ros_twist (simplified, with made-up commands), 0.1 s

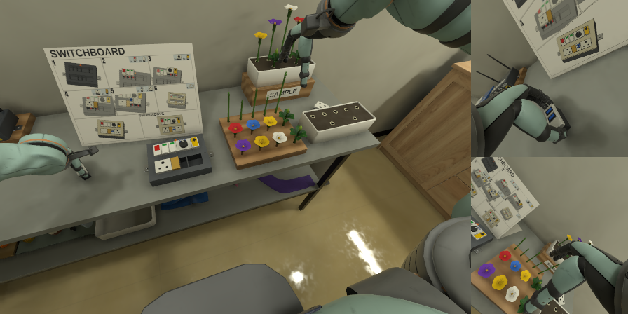R 487 -277 326, 0 0 -100, 100 0 0, 81, tips 13 -10 103, 18 89 104, 3 90 105. L 585 307 31, 0 0 -100, -89 -46 0, 47, tips 13 -11 105, 18 -70 106, 3 -71 105. Base. Camera 138 -25 552, 56 -21 -80, -30 -95 4

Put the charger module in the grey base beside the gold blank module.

right_twist: {linear: {x: 0.000, y: 0.000, z: 0.000}, angular: {x: 0.00, y: 0.00, z: 0.00}}
right_gripper: {position: 0.081}
right_thumb: {thumb_x: 0.000, thumb_y: 0.000, thumb_z: 0.000}
right_index: {index_x: 0.000, index_y: 0.000, index_z: 0.000}
right_middle: {middle_x: 0.000, middle_y: 0.000, middle_z: 0.000}
left_twist: {linear: {x: 0.000, y: 0.000, z: 0.000}, angular: {x: 0.00, y: 0.00, z: 0.00}}
left_gripper: {position: 0.040}
left_thumb: {thumb_x: -0.001, thumb_y: -0.020, thumb_z: 0.000}
left_index: {index_x: 0.000, index_y: 0.019, index_z: 0.000}
left_middle: {middle_x: 0.002, middle_y: 0.014, middle_z: 0.000}
cmd_vel: {linear: {x: 0.000, y: 0.000}, angular: {z: 0.00}}
